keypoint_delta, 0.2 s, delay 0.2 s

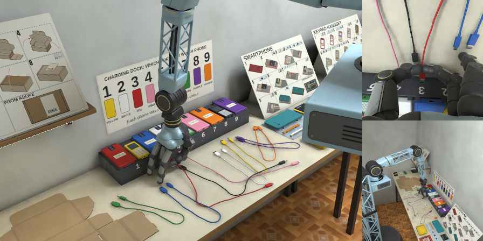R -83 794 1114, -3 100 5, -77 1 -64, 0, tips 0 -11 158, 30 95 176, 0 8 161, -30 95 176. Base. Camera 822, -4 48 88, 100 8 0

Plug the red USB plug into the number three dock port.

R494499505504500503504501503t500507496m500489493r500500500 B500500500
